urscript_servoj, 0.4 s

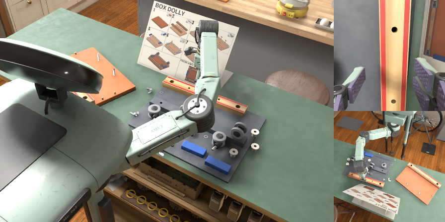R joints 42 105 -81 70 -78 103 -62, 824 -63 978, -1 1 -100, 100 3 -1, 65. Torso joints 618. Base. Camera -216 -522 1894, 62 37 -69, 53 -85 2
servoj([0.7410, 1.8337, -1.4173, 1.2180, -1.3616, 1.8024, -1.0824])
rq_move(118)
set_torso([0.618])
set_base([0.000, 0.000, 0.0000])

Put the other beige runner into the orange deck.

servoj([0.7412, 1.8329, -1.4238, 1.1748, -1.3764, 1.7988, -1.1377])
